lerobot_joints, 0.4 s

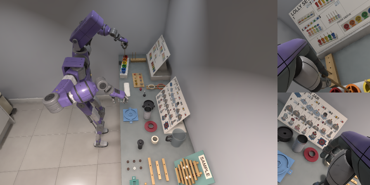R joints 92 111 -69 133 -93 66 -154, 292 -390 1192, 0 1 -100, 100 0 0, 56, tips 15 11 124, 24 82 125, 6 82 126, -10 40 66. L joints 80 102 -79 120 64 -51 37, 362 460 1106, 4 8 -100, -99 -16 -5, 0, tips 15 -36 124, 16 -54 126, 7 -44 72, -10 -40 64. Torso joints 540. Base. Camera 310 -1147 2070, 10 69 -72, 99 -10 4
{"right_j1.pos": 91.9, "right_j2.pos": 111.4, "right_j3.pos": -69.3, "right_j4.pos": 133.5, "right_j5.pos": -92.7, "right_j6.pos": 66.0, "right_j7.pos": -154.4, "right_grip.pos": 58, "right_thumb_x.pos": 14.9, "right_thumb_y.pos": 11.0, "right_thumb_z.pos": 124.4, "right_index_x.pos": 24.1, "right_index_y.pos": 81.5, "right_index_z.pos": 125.4, "right_middle_x.pos": 5.9, "right_middle_y.pos": 82.0, "right_middle_z.pos": 125.8, "right_ring_x.pos": -10.1, "right_ring_y.pos": 40.1, "right_ring_z.pos": 65.8, "left_j1.pos": 80.2, "left_j2.pos": 102.3, "left_j3.pos": -79.0, "left_j4.pos": 120.2, "left_j5.pos": 63.7, "left_j6.pos": -51.3, "left_j7.pos": 37.2, "left_grip.pos": 0, "left_thumb_x.pos": 15.0, "left_thumb_y.pos": -35.8, "left_thumb_z.pos": 124.2, "left_index_x.pos": 16.3, "left_index_y.pos": -54.1, "left_index_z.pos": 125.6, "left_middle_x.pos": 6.6, "left_middle_y.pos": -44.0, "left_middle_z.pos": 72.2, "left_ring_x.pos": -10.1, "left_ring_y.pos": -40.0, "left_ring_z.pos": 63.6, "t1.pos": 540.1, "forward.pos": 0.0, "left.pos": 0.0, "turn_left.pos": 0.0}

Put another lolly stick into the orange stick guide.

{"right_j1.pos": 91.9, "right_j2.pos": 111.4, "right_j3.pos": -69.3, "right_j4.pos": 133.5, "right_j5.pos": -92.7, "right_j6.pos": 66.0, "right_j7.pos": -154.4, "right_grip.pos": 58, "right_thumb_x.pos": 14.9, "right_thumb_y.pos": 10.6, "right_thumb_z.pos": 124.4, "right_index_x.pos": 24.1, "right_index_y.pos": 81.7, "right_index_z.pos": 125.4, "right_middle_x.pos": 5.9, "right_middle_y.pos": 82.2, "right_middle_z.pos": 125.9, "right_ring_x.pos": -10.1, "right_ring_y.pos": 40.4, "right_ring_z.pos": 65.4, "left_j1.pos": 79.2, "left_j2.pos": 102.2, "left_j3.pos": -80.5, "left_j4.pos": 120.6, "left_j5.pos": 60.7, "left_j6.pos": -49.5, "left_j7.pos": 39.3, "left_grip.pos": 0, "left_thumb_x.pos": 15.2, "left_thumb_y.pos": -37.3, "left_thumb_z.pos": 124.4, "left_index_x.pos": 17.0, "left_index_y.pos": -52.3, "left_index_z.pos": 125.1, "left_middle_x.pos": 6.6, "left_middle_y.pos": -44.0, "left_middle_z.pos": 72.5, "left_ring_x.pos": -10.1, "left_ring_y.pos": -40.0, "left_ring_z.pos": 63.5, "t1.pos": 540.1, "forward.pos": 0.0, "left.pos": -0.2, "turn_left.pos": 0.0}
